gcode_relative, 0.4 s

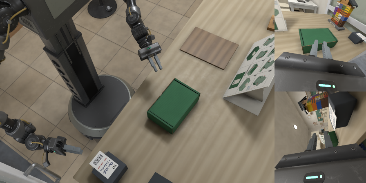R 419 -427 139, 91 41 0, 0 0 -100, 24. L 478 111 167, 84 -46 -31, -48 -88 0, 16. Base. Camera 894 -478 1265, -34 34 -88, 80 59 -8

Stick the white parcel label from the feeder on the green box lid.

T1 G91 G1 X0.3 Y1.4 Z-16.1
T2 G91 G1 X13.3 Y0.8 Z-1.5 A1.8 B2.4 C-2.0 S16.0
